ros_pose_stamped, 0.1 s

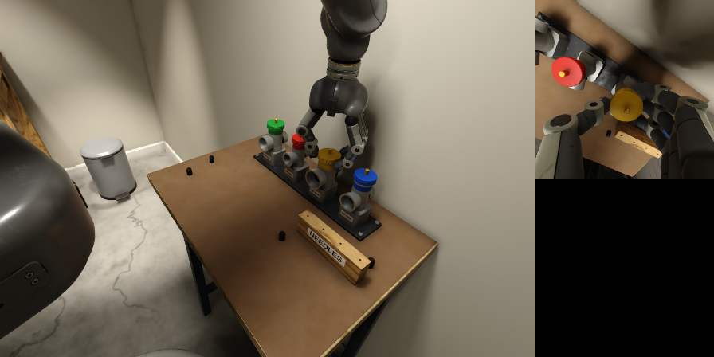R 630 -97 135, 5 -1 -100, 23 -97 2, 47, tips 0 -34 176, 30 31 178, 0 37 179, -30 30 178. Camera 118 -279 458, 65 45 -61, 58 -81 3
pose: {position: {x: 0.6300, y: -0.0965, z: 0.1352}, orientation: {x: 0.993, y: 0.114, z: 0.024, w: 0.006}}
gripper: {position: 0.0471}
thumb: {thumb_x: 0.0000, thumb_y: -0.0337, thumb_z: 0.1758}
index: {index_x: 0.0303, index_y: 0.0307, index_z: 0.1779}
middle: {middle_x: 0.0000, middle_y: 0.0368, middle_z: 0.1787}
ring: {ring_x: -0.0303, ring_y: 0.0300, ring_z: 0.1777}

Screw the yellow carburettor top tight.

pose: {position: {x: 0.6309, y: -0.0959, z: 0.1351}, orientation: {x: 0.990, y: -0.138, z: 0.019, w: 0.011}}
gripper: {position: 0.0326}
thumb: {thumb_x: 0.0000, thumb_y: -0.0297, thumb_z: 0.1749}
middle: {middle_x: 0.0000, middle_y: 0.0289, middle_z: 0.1778}
ring: {ring_x: -0.0303, ring_y: 0.0311, ring_z: 0.1777}
